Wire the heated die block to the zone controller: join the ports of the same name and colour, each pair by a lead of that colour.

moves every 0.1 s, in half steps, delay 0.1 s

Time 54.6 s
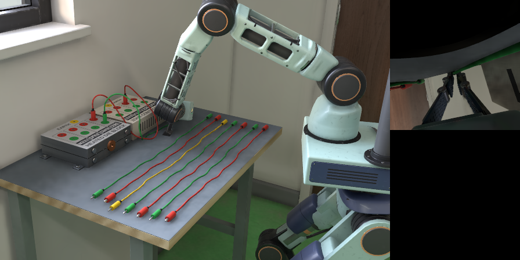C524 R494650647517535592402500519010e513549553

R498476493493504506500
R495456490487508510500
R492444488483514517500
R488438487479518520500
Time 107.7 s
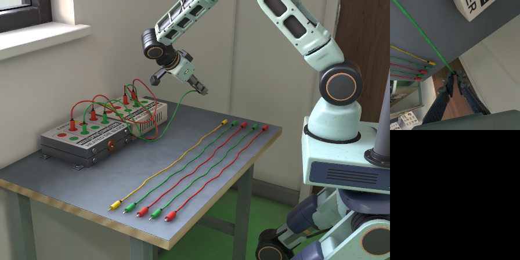C524 R505623634550567555439482577010e533524566

R464448503488516530500
R460452504488516530500
R458456503488516530500
R454462502488516530500
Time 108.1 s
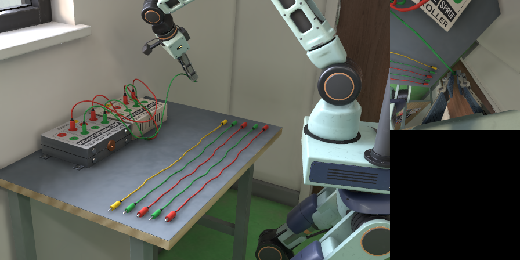C524 R497611635538582542454477586010e541518569

R451468500490516531500
R449476499490518531500
R451482500488516530500
R448488501488516532500
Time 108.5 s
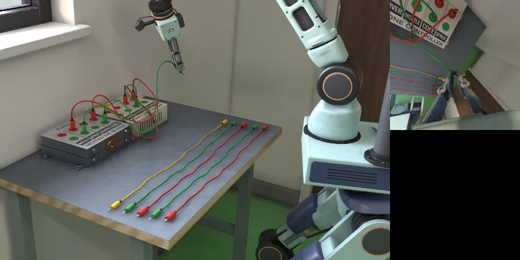C524 R487604635523592531471476593010e544517572

R449492499488516532500
R449498499488516530500
R449504499488516530500
R453512499490516531500
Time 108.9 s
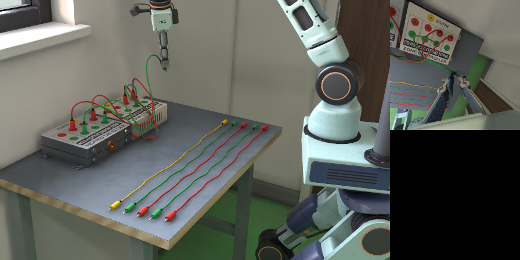C524 R475602635504598520488480597010e546517576

R458520499490516532500
R465532501488516532500
R473544503488516532500
R482554502489516528500
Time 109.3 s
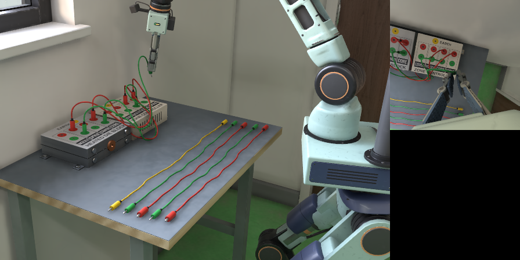C524 R466607634484598513504488599010e548517579

R493556502492514525500
R497554501495510519500
R501548503496506511500
R500536500498502506500
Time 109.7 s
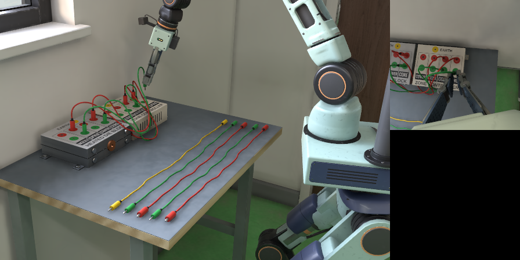C524 R463619635466594509516496599010e551516583

R500526500
R500512500500500500500
R500508500
hold
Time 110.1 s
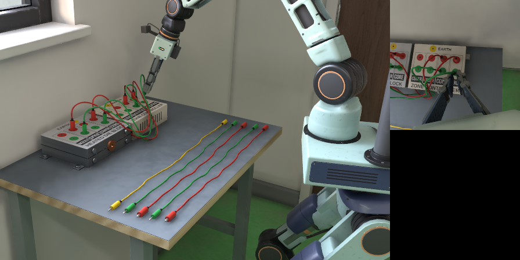C524 R463625635464593508517498599010e551518585

hold
hold
R498508499
R497516501502500501500
R497518501
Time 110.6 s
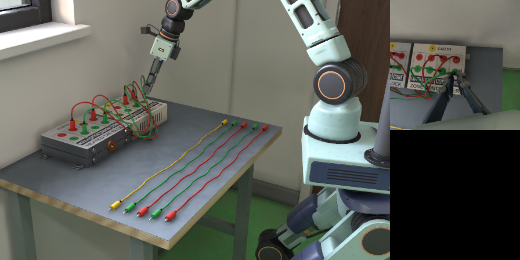C524 R463626635464593508517498599010e550518585

R500514500
R500516500
R500520500
R500524500
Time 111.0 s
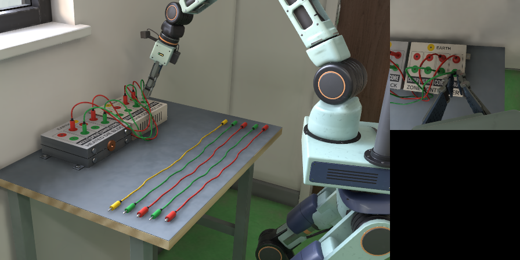C524 R463629635464593509517497599010e549519586

R502528501
R503532499
R504538500
R504532500
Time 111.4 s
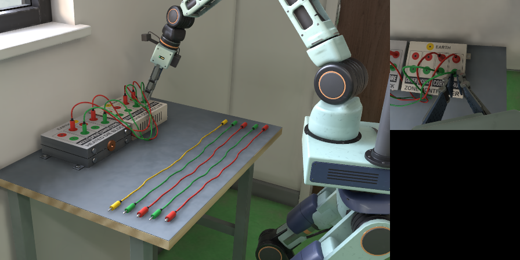C524 R463632635463592509517497599010e549520587

R504528500
R502516501
R500502500
R500500500
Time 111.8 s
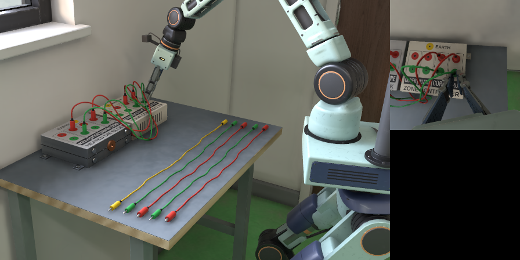C524 R463632635462592509516497599010e549520587

hold
hold
R500500500500500500510
R500500500500500500508
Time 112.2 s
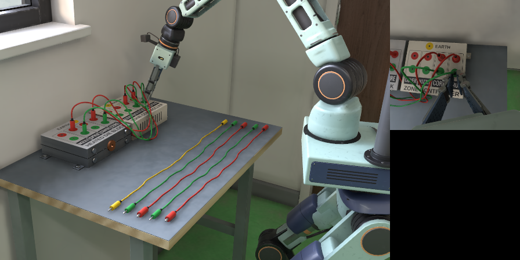C524 R463632635464593509517497599010e549520587

hold
hold
R502492501
R504482500
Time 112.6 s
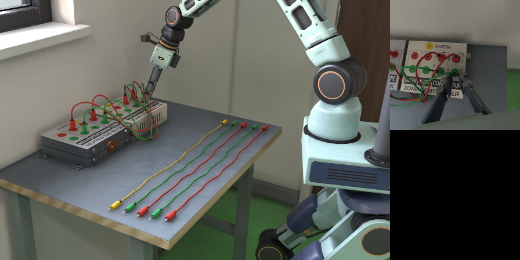C524 R463632635464593509517497599019e549520587

R511462498
R519442496
R521430495
R521428495
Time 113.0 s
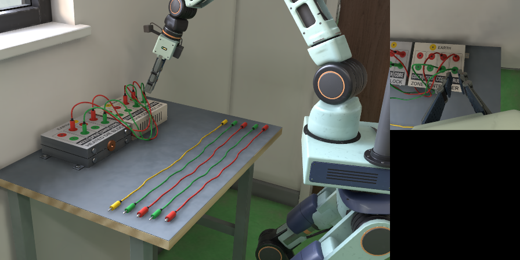C524 R466622635464593509517497599019e553516584

R519438496
R514456497
R505476498
R501492498
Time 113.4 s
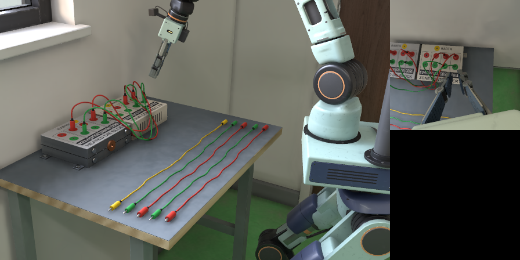C524 R469610634464593509517497599019e559511579

hold
hold
hold
R507500498501498496500
R517500496504494491500
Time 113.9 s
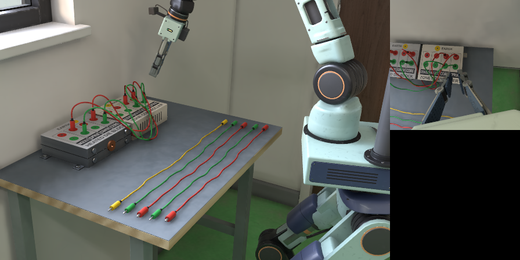C524 R469609633464593509517497599019e559511579

R529498492507488481500
R540498492511486476500
R545498489513484473500
R547498488513482471500
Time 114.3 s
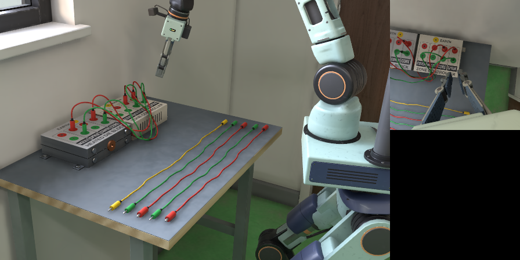C524 R477609632477596513507489599019e559510575

R547498488514482469500
R548498486512482468500
R547498488512482468500
R547498488513482471500
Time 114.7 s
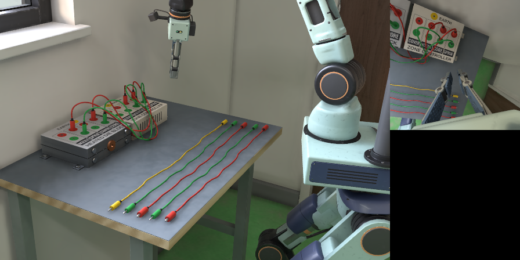C524 R486609629494598520491480598019e558509572

R546500486513482471500
R546502486514482469500
R546508486514482469500
R546510486514482469500
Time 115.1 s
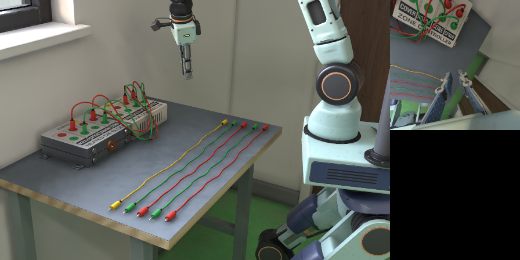C524 R496609627512595530473474593019e558508567

R544514487512482470500
R542520486512482468511
R539526487514482469500
R537530488513482471500
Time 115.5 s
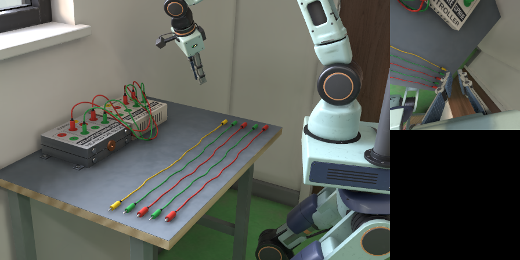C524 R506612624528586542454473585020e556508564

R534534490513482471500
R532538489514482469500
R526542489514484469500
R523544492512484470500
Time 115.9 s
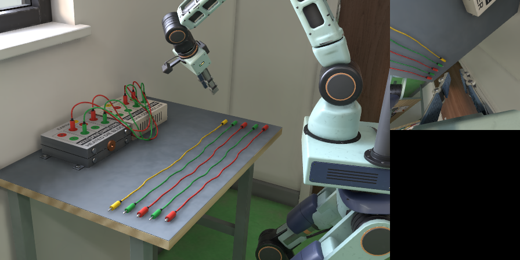C524 R513619621539573556437477574030e549511561

R520546493512482470500
R518550492513482471500
R514552491513482471500
R514550492513482471500e438556489
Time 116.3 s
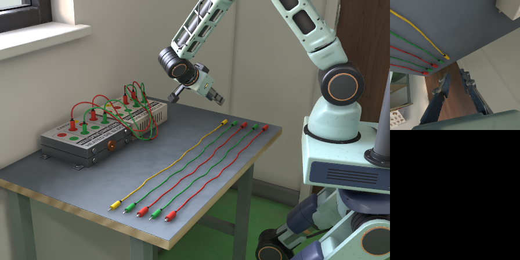C524 R518629620546557568424486563030e536520559

R513546494513482473500
R512542496509486476500
R510534495507490483500
R508524497504492489500
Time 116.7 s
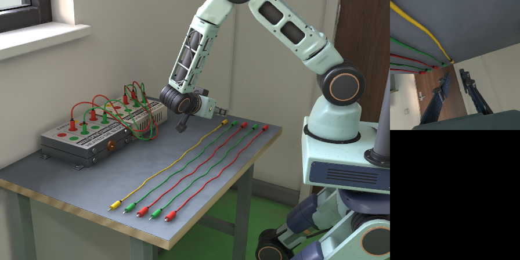C524 R520640618547540579415497552030e523532555

R505514498
hold
R500502500500500500500
hold
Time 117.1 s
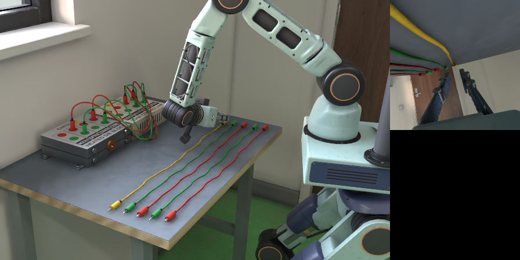C524 R521643618546536581413500549030e520537554

hold
hold
R503502508500500500487
R507504516
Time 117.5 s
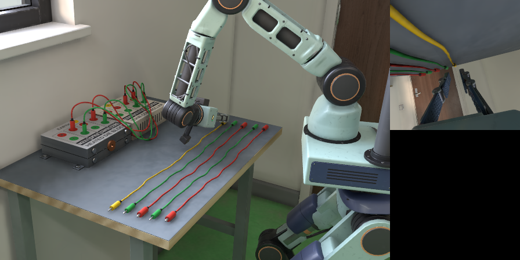C524 R521644618546536581413500549030e520537554

R512512524500498500500
R513518528
R510522523
R505524515499498502500
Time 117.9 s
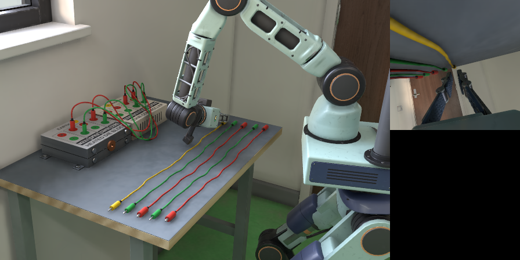C524 R524646622545536582412501548017e519538556

R503520508
R502512505
hold
R500504500500500500500
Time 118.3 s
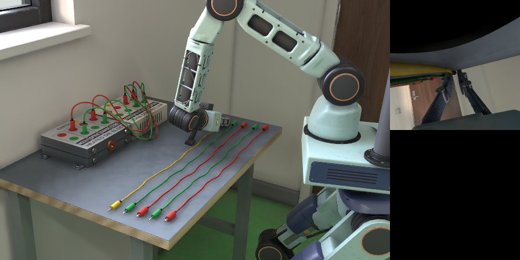C524 R524650625544536582412500548016e517541557

R500504500500500500483
hold
hold
R501502498
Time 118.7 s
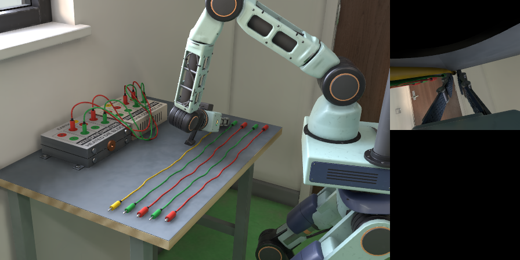C524 R524650625544536582412500547011e517542557

hold
hold
hold
hold
R498490495499502504500
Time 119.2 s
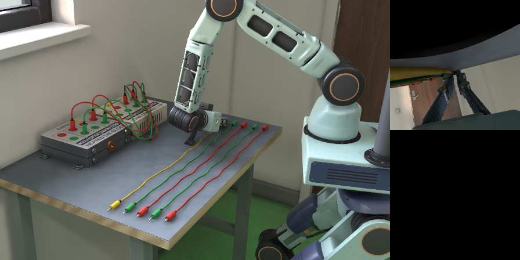C524 R524650625544536582412500547010e517542557

R495474492497506507500
R487450490495512513500
R478434489495516519500
R469428490492518525500
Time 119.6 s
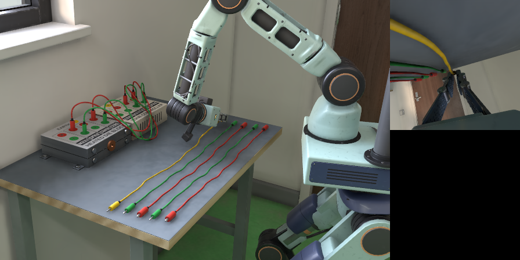C524 R523644623546540579414496551010e522535557

R462430492494520528500
R457434494494522528500
R450438496492522527500
R446442501492520527500
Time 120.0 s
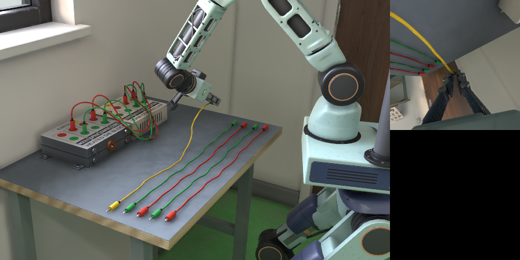C524 R515629621547554570425482564010e534522559

R441446503493520529500
R441450503493522529500
R439454502493520529500
R438456504494520528500
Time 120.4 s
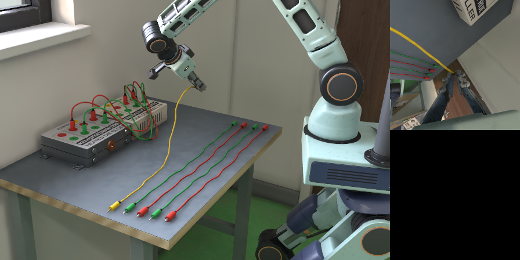C524 R503616622544568558442472577010e540518561

R436460505492520527500
R434468504491520529500
R432472504493520529500
R432478504493522529500
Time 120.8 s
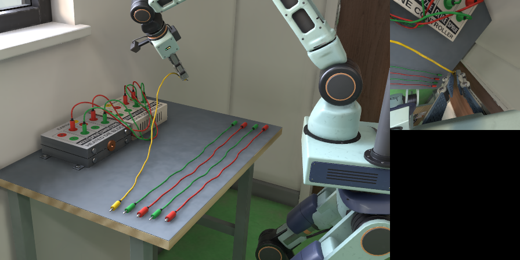C524 R489607622537580547461467586010e540518565

R432484504493522529500
R430488503493520529500
R433492502493520529500
R431496501492520531500
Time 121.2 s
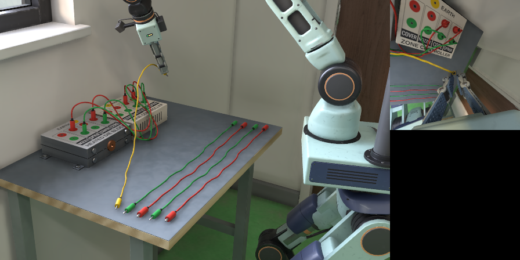C524 R474603623525590537483467593010e536522568

R433498502493520529500
R433496502493520529500
R434498500493520529500
R434498500492522531500
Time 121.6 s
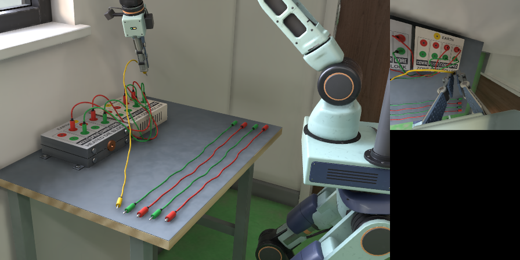C524 R459602623510595528505471596010e533526572

R434502500491522529500
R437508501493520529500
R442520501493520529500
R450532502493520529500
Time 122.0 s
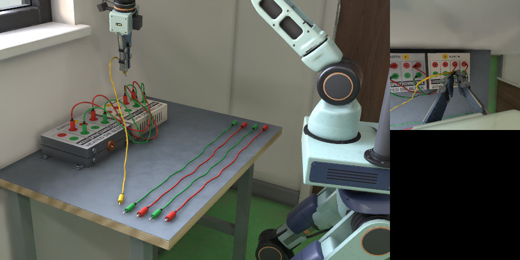C524 R444603623493597522527481594010e530530575

R458548503493520529500
R473558503494520528500
R487564501493516523500
R495558502495510518500
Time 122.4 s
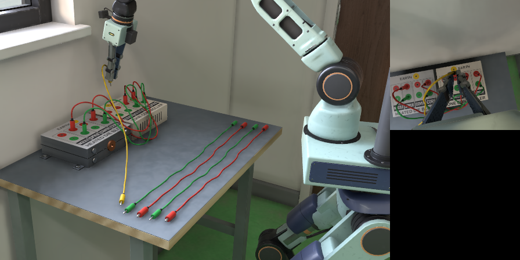C524 R435613624475595519544493590010e531530576

R497548501498506510500
R500534500
R500524500
R500514500
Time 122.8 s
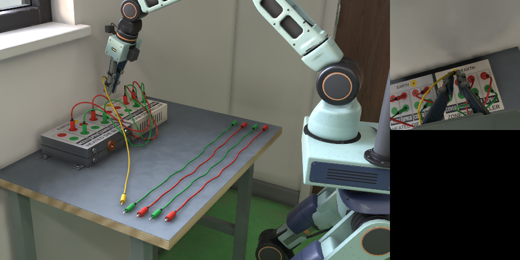C524 R434623624468593518549499587010e532529577

R500506500
hold
hold
R500508500499500502500
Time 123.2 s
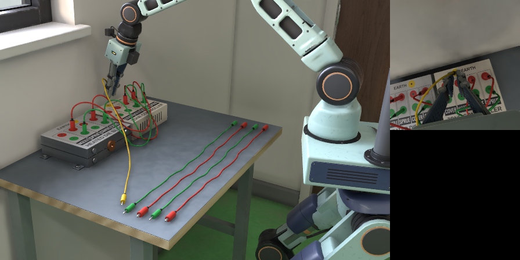C524 R434625624468593519549499587010e531530577

R500516500499500504500
R500518500
R500514500
R500516500
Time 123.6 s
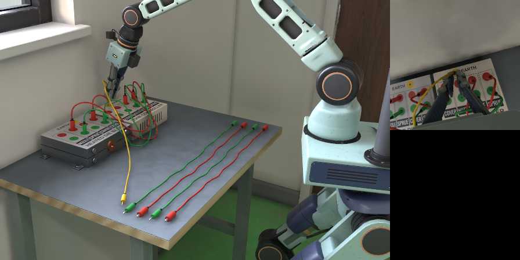C524 R434628624467593518549501587010e531530578

R500520500
R500524500
R503526499
R503534499498500499500
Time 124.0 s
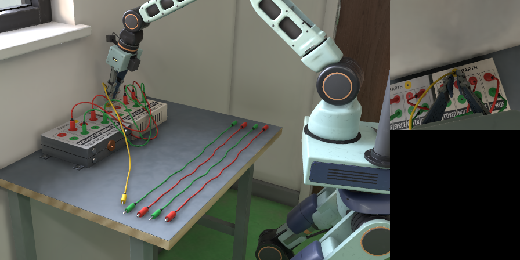C524 R434630624466592518549501587010e530531578

R503538499
R505532498
R503530497
R503516499
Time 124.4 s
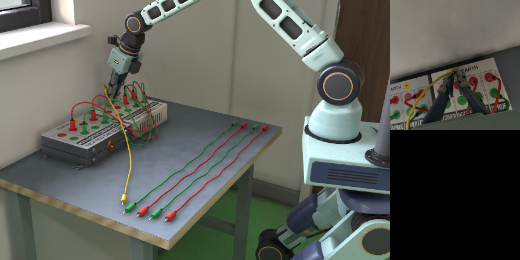C524 R434631624464591519549501587010e531531578

R500504500
R500500500
hold
hold
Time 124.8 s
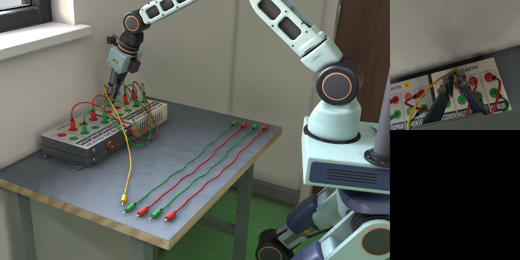C524 R434631624466592518549501587010e530532579

R500500500500500500510
R500500500500500500509
R500500500
hold
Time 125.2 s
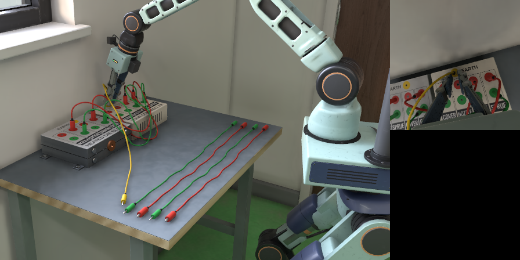C524 R434632624466592518549501587020e530532579

R500498500
R497492501
R497488501
R497488501
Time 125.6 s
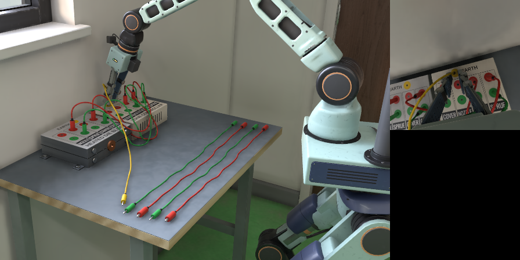C524 R433630624466592518549501587019e530531579

R497490501
R497490501
R497490501
R497488501
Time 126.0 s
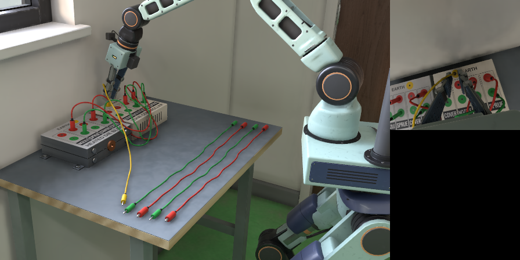C524 R433628624466592518549501587019e531531579

R497490501
R497490501
R497490501
R499488502
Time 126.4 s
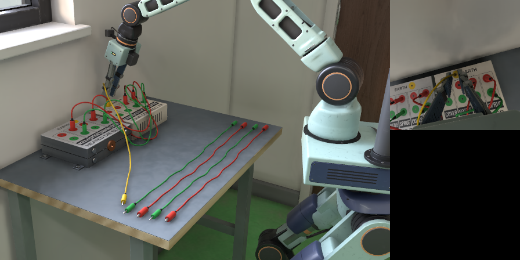C524 R432626625466592518549501587019e531531579

R497488501
R497488501
R497488501
R497488501
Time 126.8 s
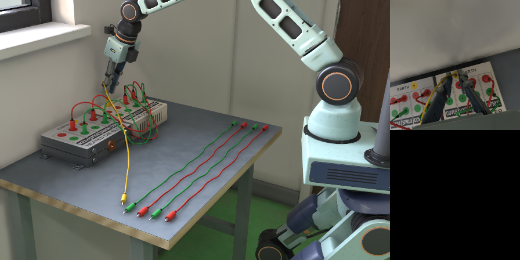C524 R432623625466592518549501587019e531530578

R497488501
R497488501
hold
R500496500
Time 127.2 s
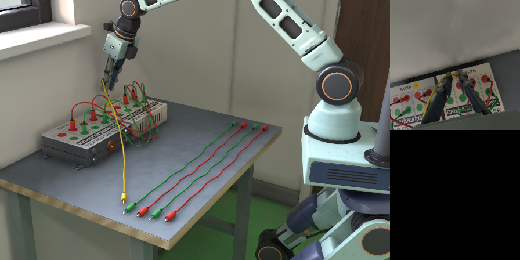C524 R432621625466592518549501587019e531530578

hold
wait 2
R506488496
R514476492
R525460486
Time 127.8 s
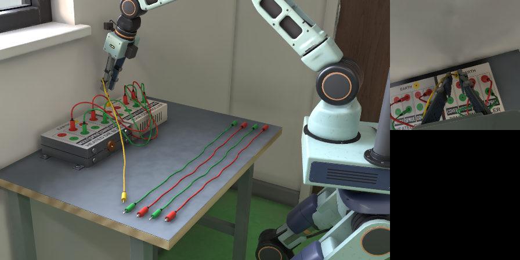C524 R432620625466592518549501587019e532529578

R532454483
R527458485
R519472490
R508488495
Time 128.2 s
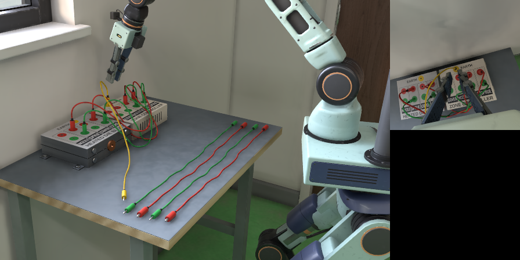C524 R438611622466592518549501587019e538522575

hold
hold
hold
R502500488495502496500
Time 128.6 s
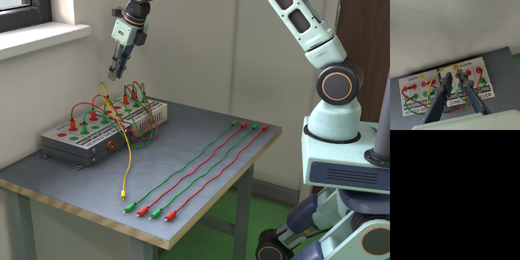C524 R439609621466592518549501587019e540521574

R505498472490504492500
R507498449485508490500
R512496430480512486500
R514496420476514484500
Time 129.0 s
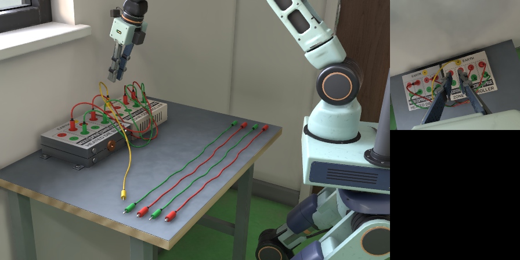C524 R440609615471595512552505585019e538522574

R513498417472514483500
R514498415473516481500
R514498415473516481500e484514502
R512498413473514481500
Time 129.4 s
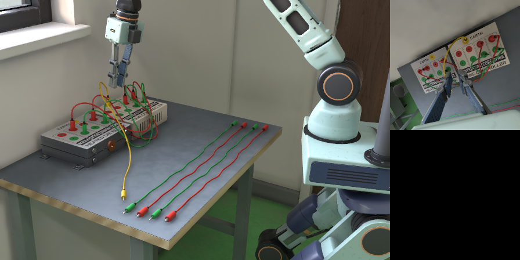C524 R443609597484599496562513577019e536523571

R515498418473514481500
R514500415472514483500
R514498415470516482500
R514498415471516480500
